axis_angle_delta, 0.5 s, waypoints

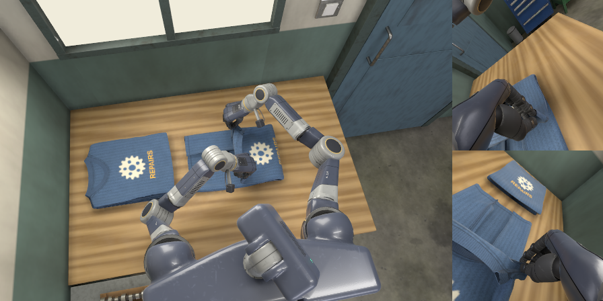R 601 -62 101, 0 0 -100, 9 100 0, 0, tips 15 42 125, 21 54 126, 2 48 125, -13 47 122, -28 49 109. L 381 -67 102, 0 0 -100, -8 100 0, 0, tips 16 -34 123, 21 -46 124, 4 -46 125, -13 -47 122, -28 -49 109. Base. Camera -5 94 1314, 38 -8 -92, -18 -98 2

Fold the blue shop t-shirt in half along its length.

right position: 0.0 -0.1 0.0; thumb: 0.5 3.7 -2.2; index: -0.2 -2.4 -1.1; middle: 0.4 -1.1 -0.6; ring: 0.0 0.0 0.0; little: 0.0 0.0 0.0
left position: 0.0 -0.1 0.0; thumb: 0.4 -3.4 -1.7; index: -0.3 1.8 -0.9; middle: 0.1 1.0 -0.6; ring: 0.0 0.1 0.0; little: 0.0 0.0 0.0
base: 0.0 4.4 -0.1
